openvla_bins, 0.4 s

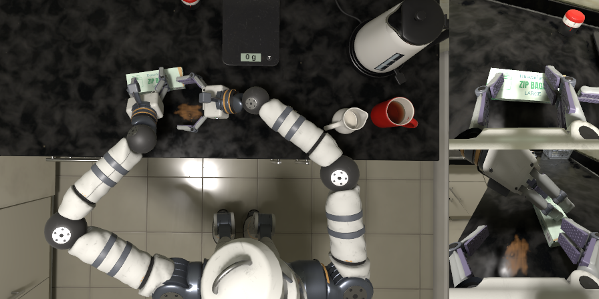R -127 -129 903, -89 -3 45, 4 -100 1, 120. L -216 -199 907, -8 -76 65, 98 -20 -10, 75. Camera 959, 2 -1 -100

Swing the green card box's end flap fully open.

128 128 128 128 128 128 255 128 128 128 128 128 128 159
